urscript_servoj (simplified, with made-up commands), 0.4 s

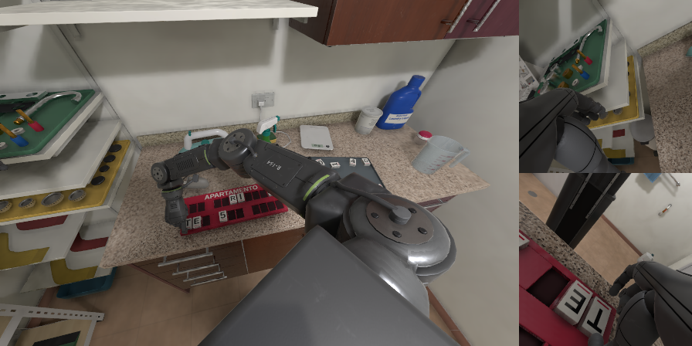R joints 79 9 -114 50 133 -80 -122, 496 -41 941, 0 0 -100, -88 47 0, 31, tips 12 9 91, 13 69 91, 5 37 57, -8 34 50, -18 33 46. L joints 132 43 -115 106 87 -68 62, 547 167 1295, 0 0 -100, -100 0 0, 81, tips 13 10 103, 18 -89 104, 3 -90 105, -11 -90 102, -24 -88 86. Torso joints 857. Base. Head -41 48. Camera 114 -51 1525, 50 -44 -75, -66 -75 0
right: servoj([1.3770, 0.1517, -1.9876, 0.8751, 2.3207, -1.3945, -2.1224])
right: rq_move(156)
right: set_thumb([0.012, 0.009, 0.091])
right: set_index([0.013, 0.069, 0.091])
right: set_middle([0.005, 0.037, 0.057])
right: set_ring([-0.008, 0.034, 0.050])
right: set_little([-0.018, 0.033, 0.046])
left: servoj([2.3011, 0.7591, -2.0046, 1.8434, 1.5272, -1.1933, 1.0803])
left: rq_move(0)
left: set_thumb([0.013, 0.010, 0.103])
left: set_index([0.018, -0.089, 0.104])
left: set_middle([0.003, -0.090, 0.105])
left: set_ring([-0.011, -0.090, 0.102])
left: set_little([-0.024, -0.088, 0.086])
set_torso([0.857])
set_base([0.000, 0.000, 0.0000])
set_head([-0.7195, 0.8392])

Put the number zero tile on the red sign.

right: servoj([1.4814, 0.5317, -2.0332, 1.3984, 2.3077, -1.1128, -1.8316])
right: rq_move(154)
right: set_index([0.013, 0.070, 0.091])
right: set_middle([0.005, 0.037, 0.062])
right: set_ring([-0.008, 0.034, 0.055])
right: set_little([-0.018, 0.033, 0.047])
left: servoj([2.3015, 0.7594, -2.0052, 1.8457, 1.5260, -1.1931, 1.0825])
set_base([0.000, 0.000, -0.0001])
set_head([-0.7166, 0.8387])
